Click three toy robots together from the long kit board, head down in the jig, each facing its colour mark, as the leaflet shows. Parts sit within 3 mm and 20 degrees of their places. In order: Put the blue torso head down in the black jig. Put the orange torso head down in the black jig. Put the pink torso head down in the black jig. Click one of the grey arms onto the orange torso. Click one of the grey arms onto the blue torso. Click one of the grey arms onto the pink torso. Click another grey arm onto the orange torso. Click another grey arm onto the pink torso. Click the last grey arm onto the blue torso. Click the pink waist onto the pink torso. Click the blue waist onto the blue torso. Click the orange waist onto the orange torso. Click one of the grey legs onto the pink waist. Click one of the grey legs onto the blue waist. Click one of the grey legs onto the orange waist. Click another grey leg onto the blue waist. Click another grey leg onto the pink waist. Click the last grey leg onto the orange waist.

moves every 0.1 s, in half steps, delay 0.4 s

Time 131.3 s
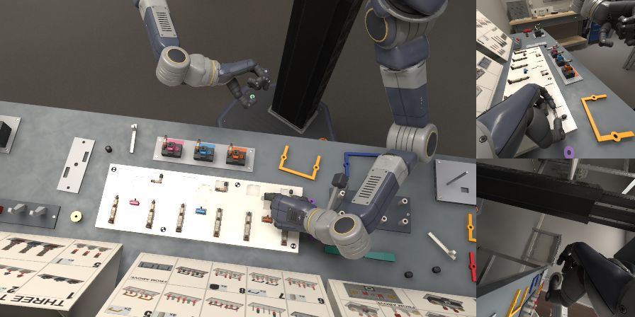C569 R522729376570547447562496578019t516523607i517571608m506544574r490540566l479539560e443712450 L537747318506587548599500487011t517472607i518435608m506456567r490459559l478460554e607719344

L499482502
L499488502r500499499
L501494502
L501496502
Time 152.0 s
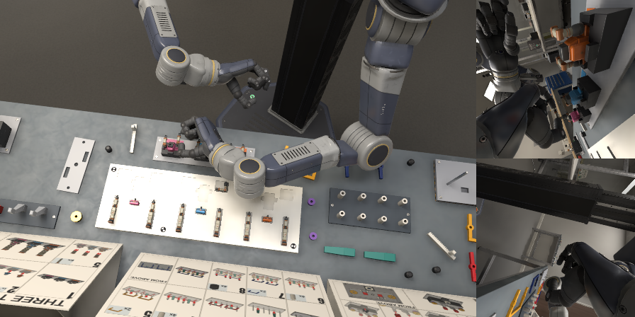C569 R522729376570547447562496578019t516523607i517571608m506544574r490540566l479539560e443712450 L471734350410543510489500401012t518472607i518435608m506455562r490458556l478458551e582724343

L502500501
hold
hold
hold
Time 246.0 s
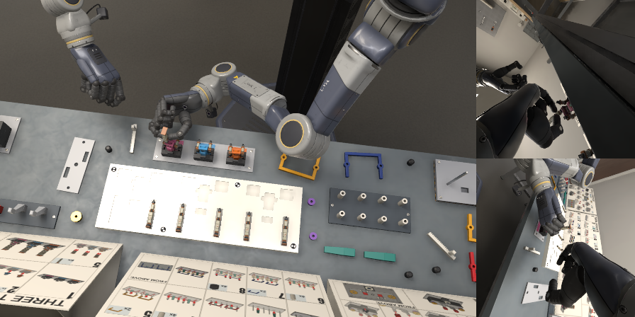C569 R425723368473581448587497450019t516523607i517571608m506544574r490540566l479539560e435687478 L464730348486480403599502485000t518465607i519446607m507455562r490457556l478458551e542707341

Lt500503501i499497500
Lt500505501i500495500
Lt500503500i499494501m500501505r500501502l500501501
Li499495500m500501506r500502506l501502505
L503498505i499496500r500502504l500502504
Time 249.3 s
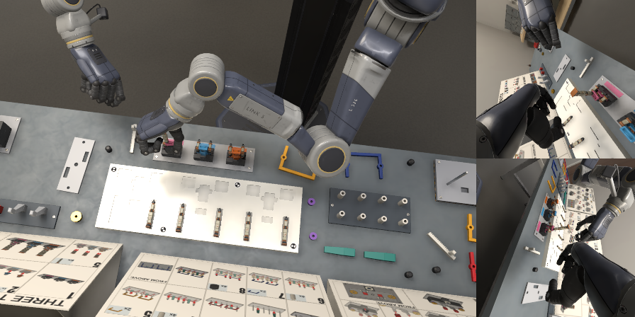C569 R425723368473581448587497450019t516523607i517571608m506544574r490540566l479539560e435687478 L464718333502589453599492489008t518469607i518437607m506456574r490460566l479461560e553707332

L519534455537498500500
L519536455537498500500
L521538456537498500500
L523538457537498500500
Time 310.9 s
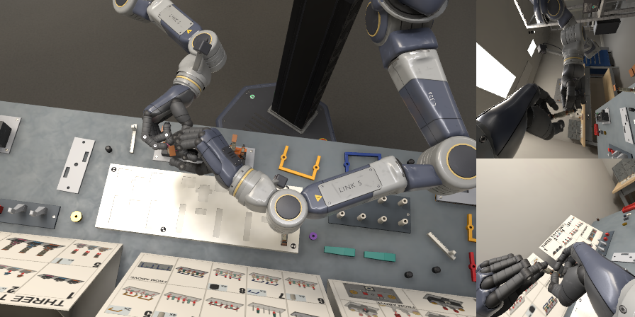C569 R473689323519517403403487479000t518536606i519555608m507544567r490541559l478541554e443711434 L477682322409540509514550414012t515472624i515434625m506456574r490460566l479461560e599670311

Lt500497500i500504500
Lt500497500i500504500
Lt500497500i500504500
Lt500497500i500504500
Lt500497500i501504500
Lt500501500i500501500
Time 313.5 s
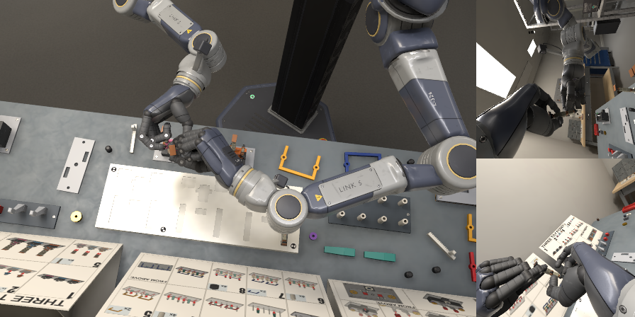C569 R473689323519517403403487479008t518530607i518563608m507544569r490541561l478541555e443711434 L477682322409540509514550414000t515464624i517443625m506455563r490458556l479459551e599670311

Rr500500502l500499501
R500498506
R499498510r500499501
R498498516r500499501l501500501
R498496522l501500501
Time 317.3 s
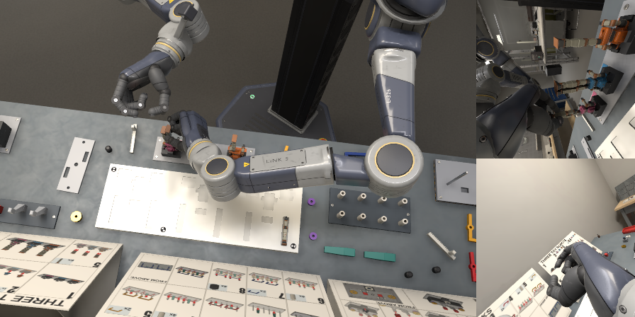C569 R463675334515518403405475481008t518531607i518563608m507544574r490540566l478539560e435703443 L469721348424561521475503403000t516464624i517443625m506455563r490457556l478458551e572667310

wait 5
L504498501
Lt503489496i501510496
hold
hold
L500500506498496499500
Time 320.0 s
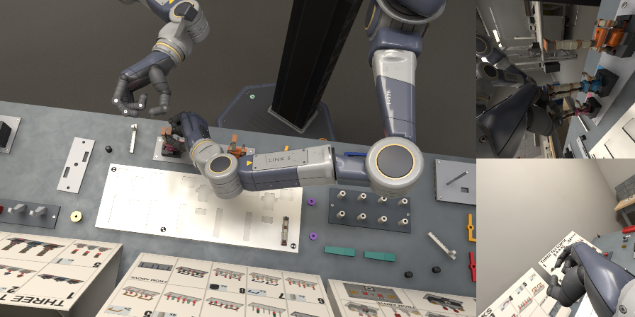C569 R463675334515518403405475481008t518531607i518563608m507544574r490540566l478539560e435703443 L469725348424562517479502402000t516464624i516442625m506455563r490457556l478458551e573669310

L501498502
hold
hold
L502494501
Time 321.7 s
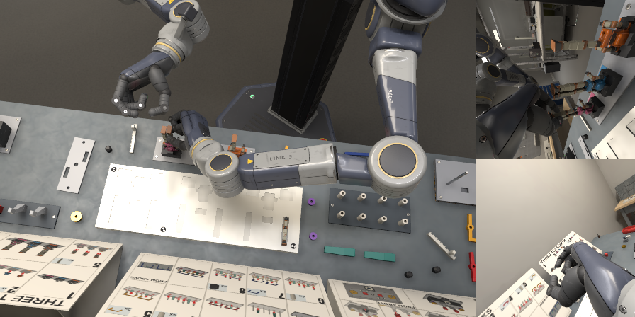C569 R463675334515518403405475481008t518531607i518563608m507544574r490540566l478539560e435703443 L469723348424562517479502402000t516464624i516442625m506455563r490457556l478458551e573668310

L501506502
L501506502
L502506501
L502508501
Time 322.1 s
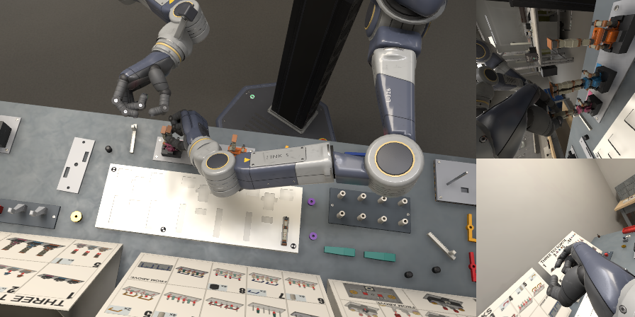C569 R463675334515518403405475481008t518531607i518563608m507544574r490540566l478539560e435703443 L469723348424562518474496404000t515464623i516442625m506455563r490457556l478458551e572666310

hold
L501504502
hold
hold
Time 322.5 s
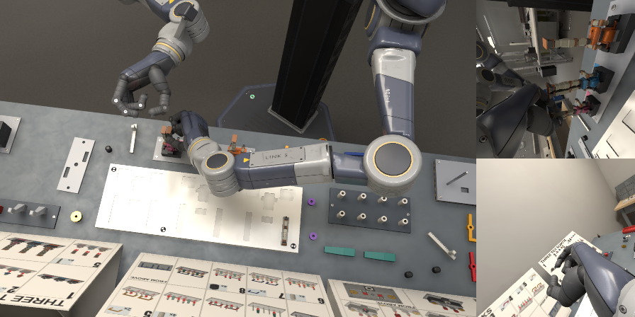C569 R463675334515518403405475481008t518531607i518563608m507544574r490540566l478539560e435703443 L469724348424562518474496404000t515464623i516442625m506455563r490457556l478458551e571667310

hold
L502498501
L502494501
L500492500
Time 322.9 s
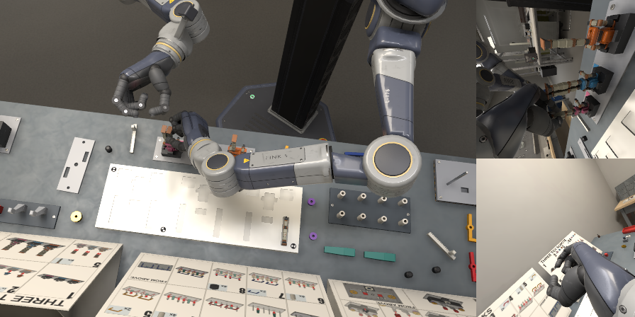C569 R463675334515518403405475481008t518531607i518563608m507544574r490540566l478539560e435703443 L469725348423562518474496404000t514464623i516442625m506455563r490457556l478458551e571668310

hold
hold
hold
L502496501
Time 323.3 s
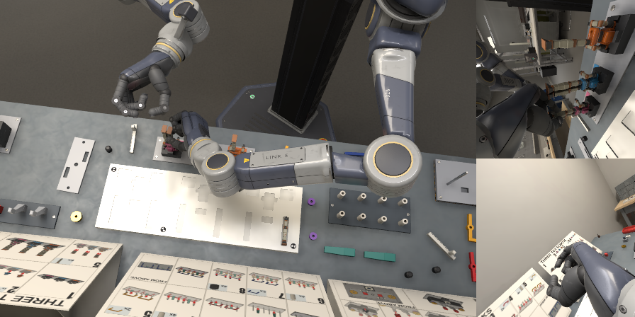C569 R463675334515518403405475481008t518531607i518563608m507544574r490540566l478539560e435703443 L469725348424562518474496404000t515464623i516442625m506455563r490457556l478458551e571667310

hold
hold
hold
L501502502t501495498i501506498
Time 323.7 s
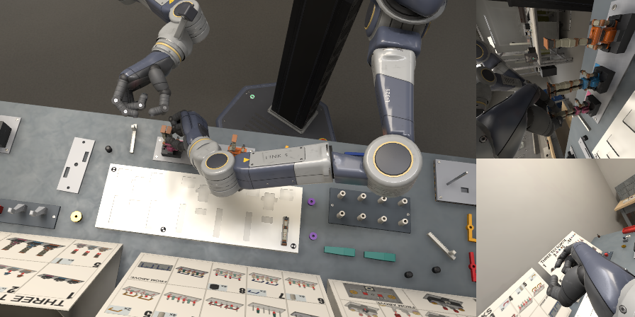C569 R463675334515518403405475481008t518531607i518563608m507544574r490540566l478539560e435703443 L469724348424562518474496404000t515464623i516442625m506455563r490457556l478458551e571667310

L501506502t499500500i500501500
Lt500501500i500498500
Lt500502500i500497500
Lt500503500i500496500
Lt500504500i499496500
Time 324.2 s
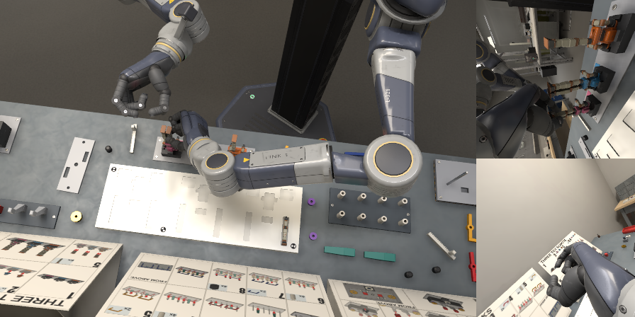C569 R463675334515518403405475481008t518531607i518563608m507544574r490540566l478539560e435703443 L469724348424562518474496404001t516464623i516442625m506455563r490457556l478458551e571667310

L504498501t500504500m500500502r500501502l500501501
L506496500t500503500i499497500m500501506r500504503l500500503
L511488499t500503500m500501504r500501505l500501503
L517478499m500501507r500501504l501502506
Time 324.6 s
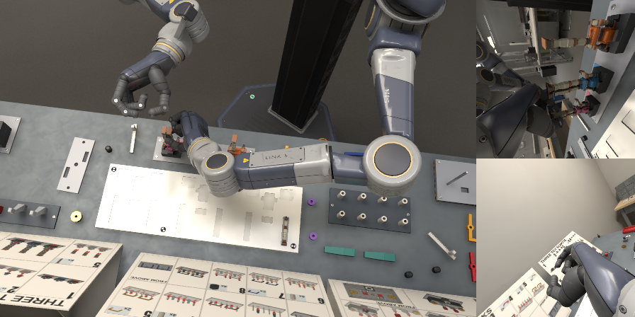C569 R463675334515518403405475481008t518531607i518563608m507544574r490540566l478539560e435703443 L469725348424562518474496404005t515467624i516439625m506455563r490457556l478458551e571667310

L524470496r500500507
L528466496m500500505r500501505l500500503
L519478499r500500504l500500502
Lt500500501m500500502r500500502
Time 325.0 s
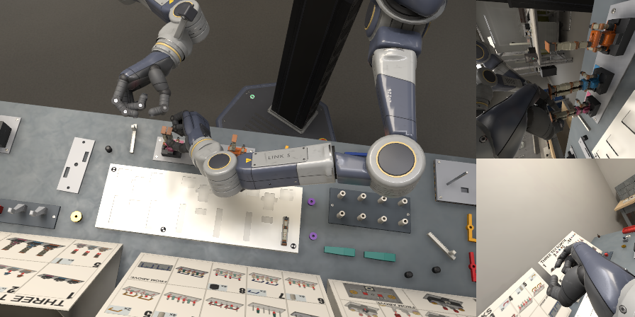C569 R463675334515518403405475481008t518531607i518563608m507544574r490540566l478539560e435703443 L470723348424562518474496403011t515471624i515435625m507456567r490459559l478459554e572667310

hold
hold
L501498502l501501501
hold
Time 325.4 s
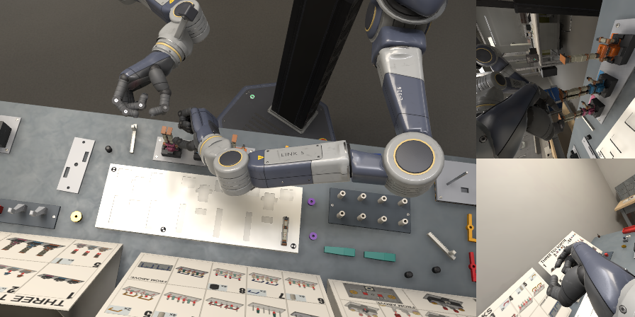C569 R463675334515518403405475481008t518531607i518563608m507544574r490540566l478539560e435703443 L474718347424562518474496404011t515472624i515434625m507456573r490460565l478460558e578663309

L502498501t500502500i500498501
Lt499510501i499488502
Lt500524502i500476502
Lt501532500i500466498
Lt501530497i501473497
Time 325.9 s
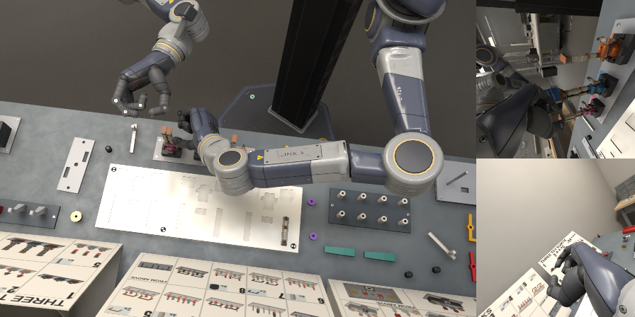C569 R463675334515518403405475481008t518531607i518563608m507544574r490540566l478539560e435703443 L474718347424562518474496404011t515472625i515434625m507457574r490460566l479461560e577663309

Lt500520496i501483496
hold
Lt500504499
Li500497499
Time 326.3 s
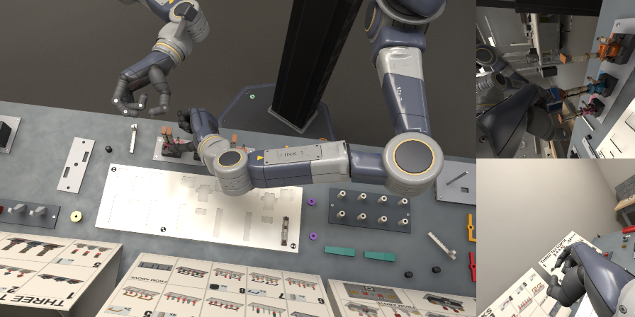C569 R463675334515518403405475481008t518531607i518563608m507544574r490540566l478539560e435703443 L474718347424562518474496404052t515498626i515405626m507456574r490460566l479461560e577663309

hold
Le504528501
Le510554503
Le507564506
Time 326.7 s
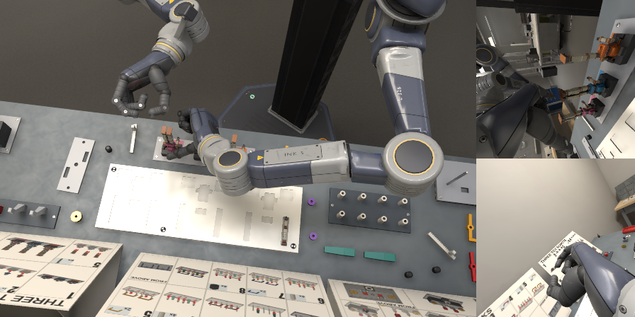C569 R463675334515518403405475481008t518531607i518563608m507544574r490540566l478539560e435703443 L474718347424562518474496404070t515512623i515398625m507456574r490460566l479461560e577663309

Le505568510
Le500570515
R501498502 L501498502t500498501i500503501e497568518
R493490509503500503500 L495486495501494496500t500489501i500511501e490546514
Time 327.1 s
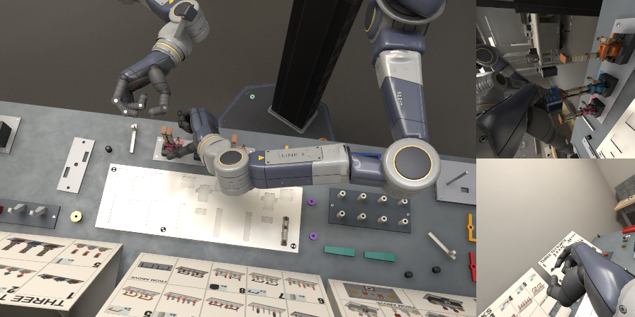C569 R463675334515518403405475481008t518531607i518563608m507544574r490540566l478539560e435703443 L474718347424562518474496404071t515512623i515396624m507456574r490460566l479461560e579669309

R485480516507498506500 L485470485503486490500t500489501i500512501e485506502
R479474521509498507500 L483458472506478485500t500487501i500512498
R479472523509498507500 L485452465507474481500i500511490
R485480515507498506500 L493458459507472481500t500495499i501513482
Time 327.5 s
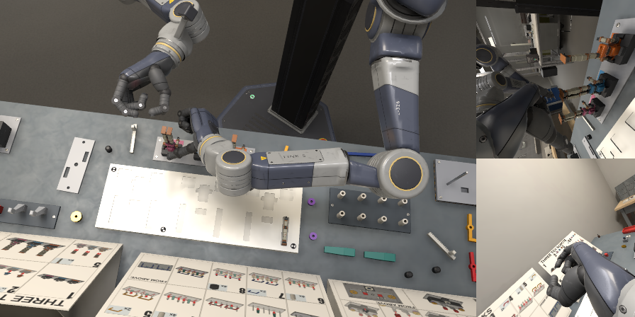C569 R463675334515519403405475481008t518531607i518563608m507544574r490540566l478539560e435703443 L474717347424562518474496403070t515512623i515397625m507456574r490460566l479461560e580683312

L505468454508472479500i501510485
L519484447508470479500t500495493i501509491
L532498447508470479500t500490486i501510498
L544510448508472479500t500489483i501512500
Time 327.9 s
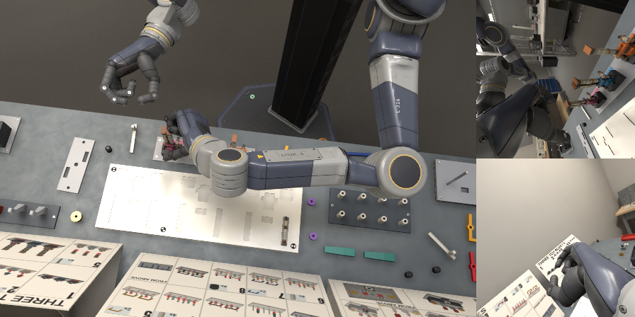C569 R458670338515525404407471478008t518531607i518563608m507544574r490540566l478539560e431696448 L471709339430571508491503400045t515497626i515416620m507456574r490460566l479461560e577680311

L552518450508472479500t501490487i501510500
L555524453506472479500t501491494i500505500
L556528458506472479500t501490498i500503500
L555528462507470481500t501489499
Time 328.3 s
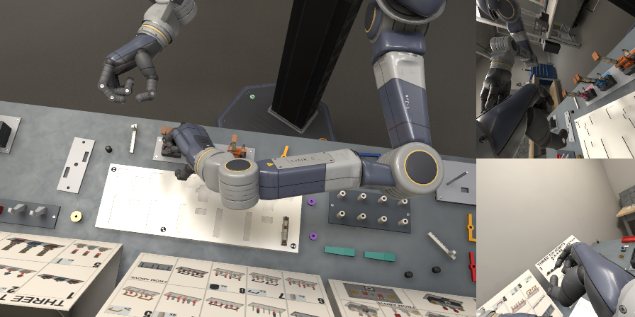C569 R458669338515526405407471477008t518531607i518563608m507544574r490540566l478539560e430695449 L476707327442581498514509401031t516488616i517429608m507456574r490460566l479461560e581673310

L549526466507468481500t501491500i500501500
L546522471505468483500t500501499i500502499
L541518472504468485500t500498498i501507497m500500499r500500498l500499498
L541516474504466487500t500499500i500500499m500500501r499500500l500499500
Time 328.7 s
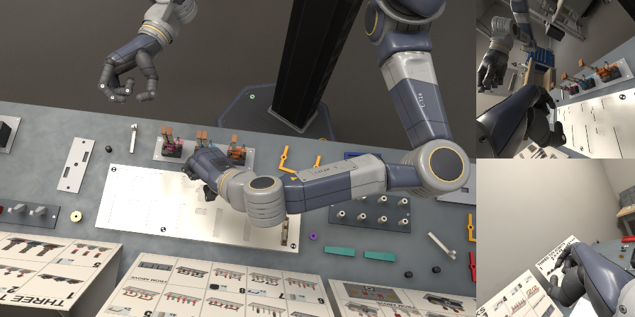C569 R458669338515526405407471477008t518531607i518563608m507544574r490540566l478539560e430695448 L488713317456590492537510408015t517477607i518436608m507456574r490460566l479461560e591670310

L543518475503466488500i500498501
L546522476500466492500t500498501r500500501l500500501
L552524477500464494500
L558528479502464494500
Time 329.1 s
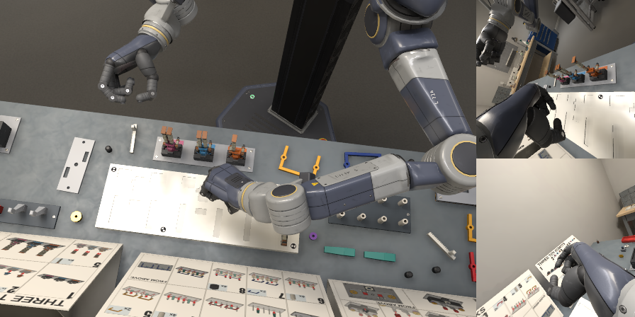C569 R458669338515526405407471477008t518531607i518563608m507544574r490540566l478539560e430695448 L498718309471595487560508420009t517472605i518440606m507457573r490460565l479461559e600668311

L562534480502464494500
L563538485501464496500
L563538489501464496500
L562538493501464496500
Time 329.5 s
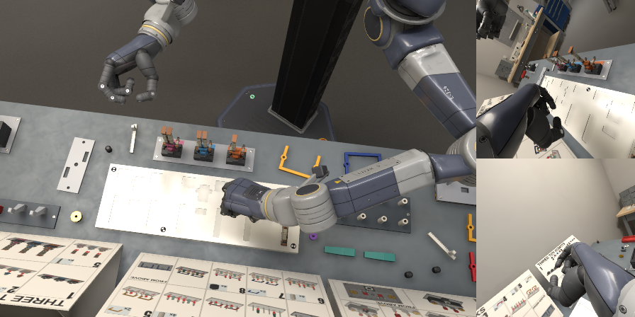C569 R458669338515526405407471477008t518531607i518563608m507544574r490540566l478539560e430695448 L509723304481596481580504440007t517469606i518437608m507456575r490460566l479461560e610665314

L562538495503466497500e542494527
L552532498503470497500e535496524
L539524503502476499500e520490516
L524514503501484498500e512490510
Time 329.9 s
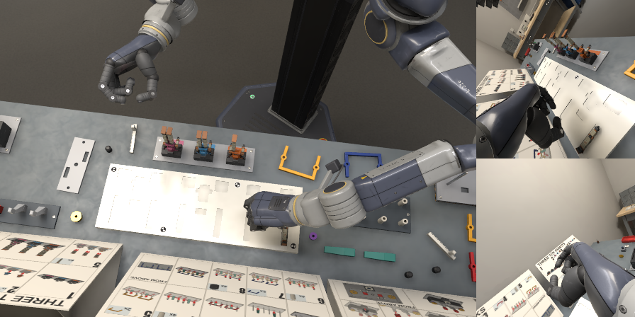C569 R458669338515526405407471477008t518531607i518563608m507544574r490540566l478539560e430695448 L523732300490597479593502464007t517469606i518437608m507456575r490460566l479461560e622662320

L516508501501490498500e503490503
L510504503e498492499
L504500501500498500500e502496501
L501502502e500506500
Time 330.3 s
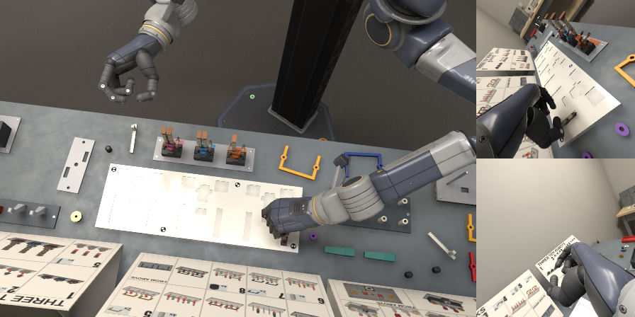C569 R458669338515526405407471477008t518531607i518563608m507544574r490540566l478539560e430695448 L534739299496598479599501484007t517469606i518437608m507456575r490460566l479461560e629660326

hold
hold
hold
Re507498506 L502504507498500499500
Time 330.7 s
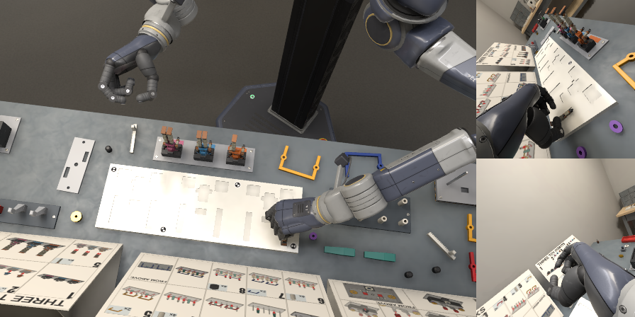C569 R458670338515526405407471477008t518531607i518563608m507544574r490540566l478539560e430695449 L536740299497598480599500488007t517469606i518437608m507456575r490460566l479461560e630659327

L502510509498498499500
L500520506
L501530502
L500526500
